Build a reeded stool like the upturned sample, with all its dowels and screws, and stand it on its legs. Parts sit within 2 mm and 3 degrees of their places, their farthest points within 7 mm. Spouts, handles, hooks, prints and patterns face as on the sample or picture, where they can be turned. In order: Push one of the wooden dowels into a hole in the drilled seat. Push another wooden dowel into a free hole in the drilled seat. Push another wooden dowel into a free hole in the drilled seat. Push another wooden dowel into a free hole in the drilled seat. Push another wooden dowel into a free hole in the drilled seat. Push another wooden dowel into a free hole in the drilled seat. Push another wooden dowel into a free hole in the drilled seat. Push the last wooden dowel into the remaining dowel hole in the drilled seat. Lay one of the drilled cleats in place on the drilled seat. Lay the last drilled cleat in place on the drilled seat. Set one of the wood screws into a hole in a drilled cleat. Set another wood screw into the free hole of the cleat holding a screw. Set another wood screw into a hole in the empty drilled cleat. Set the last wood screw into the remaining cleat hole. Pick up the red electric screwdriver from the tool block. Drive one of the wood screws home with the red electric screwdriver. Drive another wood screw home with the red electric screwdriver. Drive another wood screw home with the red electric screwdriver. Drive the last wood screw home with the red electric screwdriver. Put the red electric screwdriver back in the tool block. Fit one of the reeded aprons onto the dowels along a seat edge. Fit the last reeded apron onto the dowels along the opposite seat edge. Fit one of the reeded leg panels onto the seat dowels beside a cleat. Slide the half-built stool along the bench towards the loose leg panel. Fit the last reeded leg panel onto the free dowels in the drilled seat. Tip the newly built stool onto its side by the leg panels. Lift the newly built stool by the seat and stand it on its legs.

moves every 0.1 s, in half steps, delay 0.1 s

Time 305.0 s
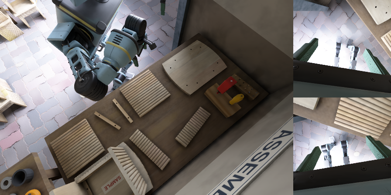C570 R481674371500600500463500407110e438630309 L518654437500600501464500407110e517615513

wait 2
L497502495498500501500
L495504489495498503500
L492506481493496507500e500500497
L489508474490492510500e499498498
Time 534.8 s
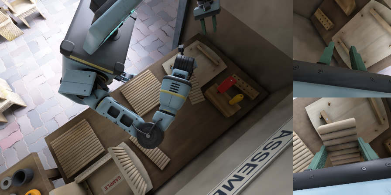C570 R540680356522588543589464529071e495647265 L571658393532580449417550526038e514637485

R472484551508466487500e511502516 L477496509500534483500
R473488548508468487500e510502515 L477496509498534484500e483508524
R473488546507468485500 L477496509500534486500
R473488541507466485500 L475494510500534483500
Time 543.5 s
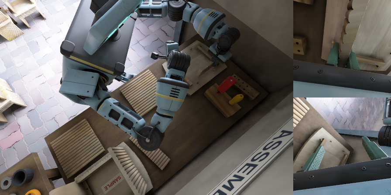C570 R518661367493571571494429570092e495654264 L586701372500600500440500580017e530646425

L473508448
L470510440503502500500e491498460
L475514451
L484516470
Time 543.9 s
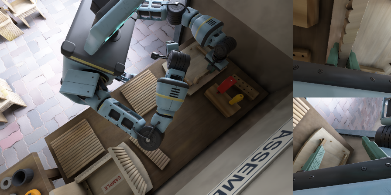C570 R518661367493571571494429570092e495654264 L580704361500600502440499580017e529647418

L494518487
L498518497
L500516500
L500514500
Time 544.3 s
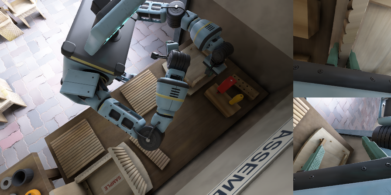C570 R518661367493571571494429570092e495654264 L579707359500600501440499580017e529649417

L500510500
hold
hold
L500510500
L500514500
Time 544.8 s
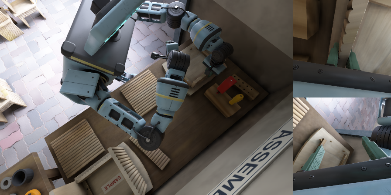C570 R518661367493571571494429570092e495654264 L580708359500600501440499580017e529649416

hold
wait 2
L500500500
L500492500
hold
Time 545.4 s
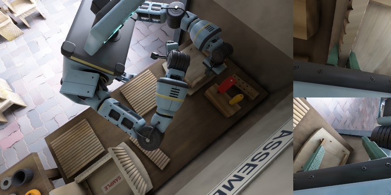C570 R518661367493571571494429570092e495654264 L580708359500600501440499580017e529649417

L500490500
hold
hold
L500496500499500498510
L500496500499500498508
